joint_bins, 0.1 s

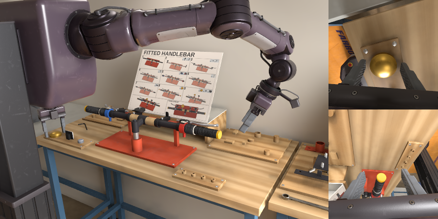R joints 112 67 -137 69 -76 46 -18, 445 -462 161, -13 49 -86, -97 -25 0, 70. L joints 54 86 -91 114 -55 -17 2, 322 388 17, 0 0 -100, 94 -35 0, 68. Torso joints 811. Base. Camera -479 -784 545, 78 54 -32, 55 -83 -5

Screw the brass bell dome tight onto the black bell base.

128 128 128 128 128 128 128 163 128 128 128 128 128 128 128 158 128 128 128 128
